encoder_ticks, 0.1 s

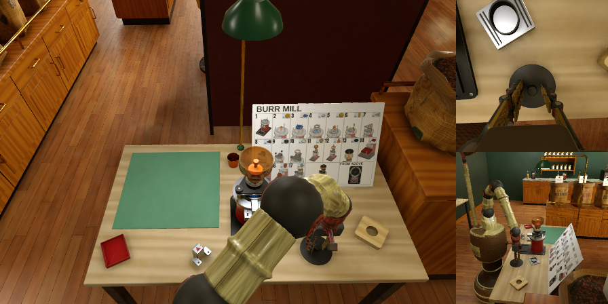R joints 104 20 36 87 0 37 -47, -112 -550 34, 0 1 -100, -84 -54 0, 42. Torso joints 144. Base. Camera -104 21 1084, 36 -56 -75, -85 -53 -1
3236,2272,2458,3039,2046,2473,1517,42,144,0,0,2048

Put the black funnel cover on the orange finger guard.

3236,2272,2458,3039,2046,2473,1517,11,144,0,0,2048
